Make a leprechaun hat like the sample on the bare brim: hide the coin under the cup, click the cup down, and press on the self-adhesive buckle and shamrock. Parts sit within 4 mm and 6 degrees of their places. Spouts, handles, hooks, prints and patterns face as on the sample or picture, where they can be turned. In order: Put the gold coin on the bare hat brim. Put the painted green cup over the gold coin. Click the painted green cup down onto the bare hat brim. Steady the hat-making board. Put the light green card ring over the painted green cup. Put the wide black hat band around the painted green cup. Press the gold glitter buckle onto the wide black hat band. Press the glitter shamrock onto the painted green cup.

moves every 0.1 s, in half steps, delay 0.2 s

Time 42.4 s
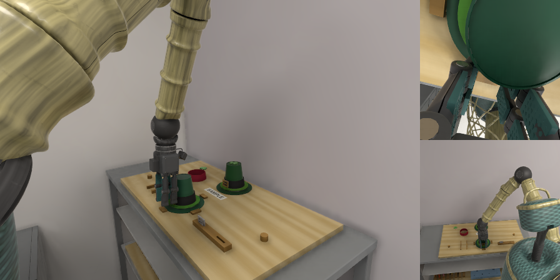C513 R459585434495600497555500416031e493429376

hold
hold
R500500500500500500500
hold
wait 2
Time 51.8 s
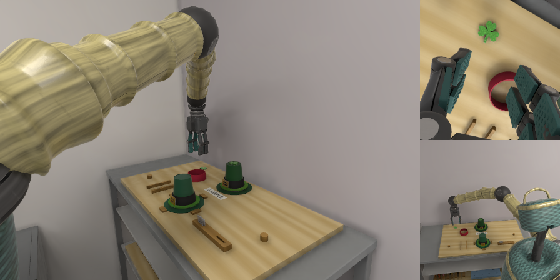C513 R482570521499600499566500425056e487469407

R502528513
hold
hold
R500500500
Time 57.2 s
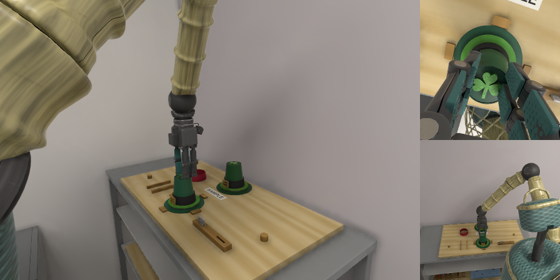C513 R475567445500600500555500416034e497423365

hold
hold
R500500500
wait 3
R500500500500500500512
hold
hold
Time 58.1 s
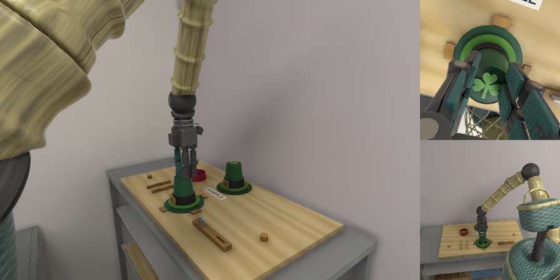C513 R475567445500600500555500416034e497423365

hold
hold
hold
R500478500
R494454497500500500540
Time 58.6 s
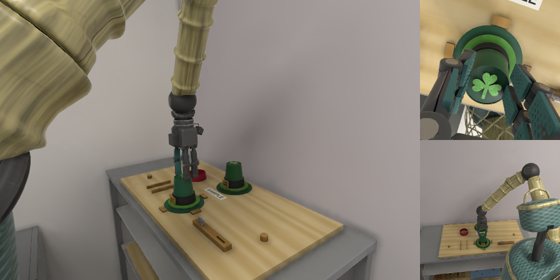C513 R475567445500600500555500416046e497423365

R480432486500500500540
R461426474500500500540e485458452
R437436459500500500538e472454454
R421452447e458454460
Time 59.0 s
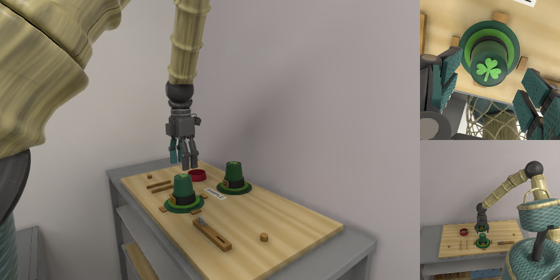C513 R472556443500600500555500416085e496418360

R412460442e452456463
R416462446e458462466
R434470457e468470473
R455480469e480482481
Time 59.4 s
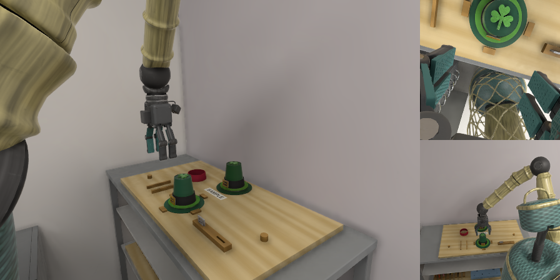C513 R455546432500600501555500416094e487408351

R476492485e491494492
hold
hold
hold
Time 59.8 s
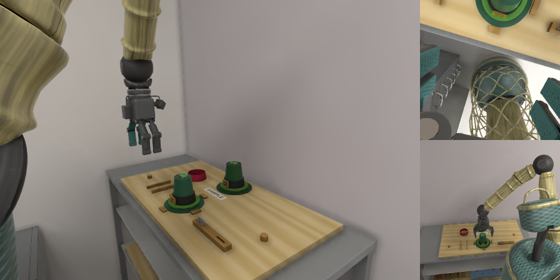C513 R447542426500600501555500416112e482403346

hold
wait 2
R500498500
hold
hold
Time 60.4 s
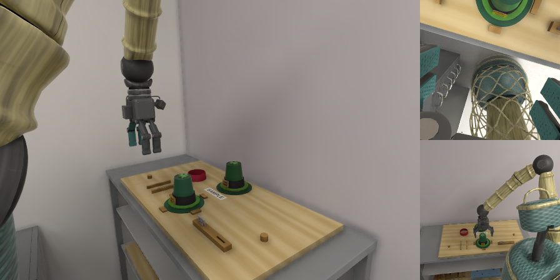C513 R447542426500600500555500416112e482403346

hold
hold
hold
hold
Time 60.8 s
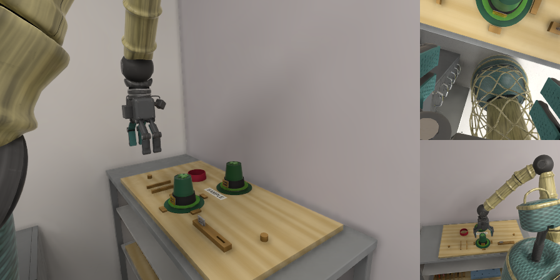C513 R447542426500600500555500416112e482403346

hold
hold
hold
hold
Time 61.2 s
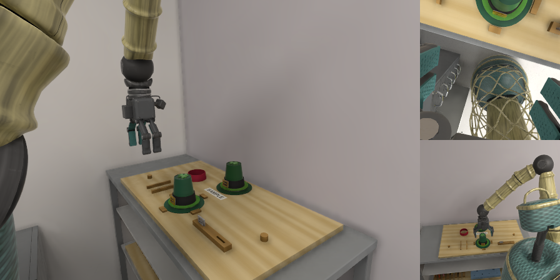C513 R447542426500600500555500416112e482403346

done
